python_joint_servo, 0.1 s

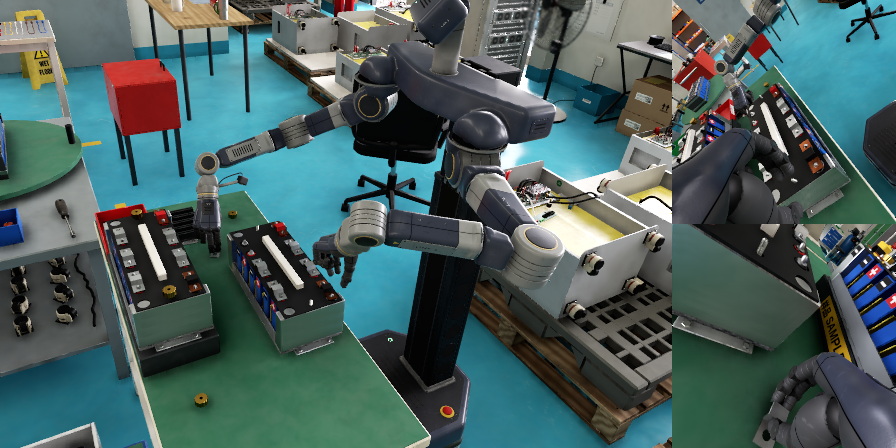R joints 50 59 -79 53 95 -68 -79, 550 -273 17, 0 0 -100, 32 95 0, 14, tips 15 33 124, 23 63 125, 6 62 125, -10 40 63, -21 39 57. L joints 69 85 -83 97 118 -80 -63, 413 228 233, 0 0 -100, 0 100 0, 29, tips 15 -25 124, 23 -68 125, 6 -69 125, -10 -41 66, -22 -39 60. Torso joints 610. Base. Camera 869 1010 962, -41 -73 -55, -89 46 6
right.servo_j([0.871, 1.021, -1.374, 0.925, 1.656, -1.195, -1.375])
right.gripper.move(0.014)
right.move_thumb(0.015, 0.033, 0.124)
right.move_index(0.023, 0.063, 0.125)
right.move_middle(0.006, 0.062, 0.125)
right.move_ring(-0.010, 0.040, 0.063)
right.move_little(-0.021, 0.039, 0.057)
left.servo_j([1.197, 1.477, -1.448, 1.685, 2.064, -1.401, -1.105])
left.gripper.move(0.029)
left.move_thumb(0.015, -0.025, 0.124)
left.move_index(0.023, -0.068, 0.125)
left.move_middle(0.006, -0.069, 0.125)
left.move_ring(-0.010, -0.041, 0.066)
left.move_little(-0.022, -0.039, 0.060)
torso.move(0.610)
base.move(0.000, 0.000, 0.000)

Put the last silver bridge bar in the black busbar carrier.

right.servo_j([0.883, 1.040, -1.366, 0.962, 1.653, -1.217, -1.341])
right.gripper.move(0.000)
right.move_thumb(0.016, 0.045, 0.120)
right.move_index(0.023, 0.057, 0.123)
right.move_middle(0.006, 0.056, 0.123)
right.move_ring(-0.010, 0.041, 0.061)
right.move_little(-0.020, 0.039, 0.056)
left.servo_j([1.197, 1.477, -1.448, 1.686, 2.064, -1.401, -1.105])
left.move_thumb(0.015, -0.024, 0.124)
left.move_little(-0.021, -0.039, 0.060)
